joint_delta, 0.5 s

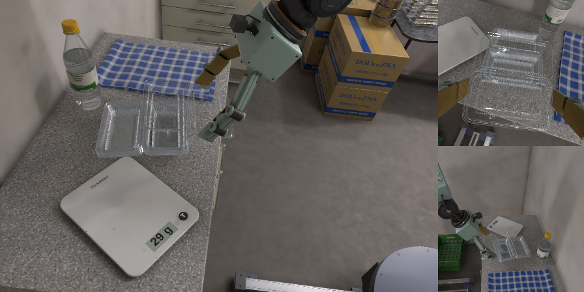R joints 18 49 118 -43 -23 16, 851 -173 85, 54 10 -83, 19 -98 0, 164. Torso joints 160. Camera 808 385 575, 0 -68 -73, -99 -9 9

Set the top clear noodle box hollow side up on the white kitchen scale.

R421497483610555494497
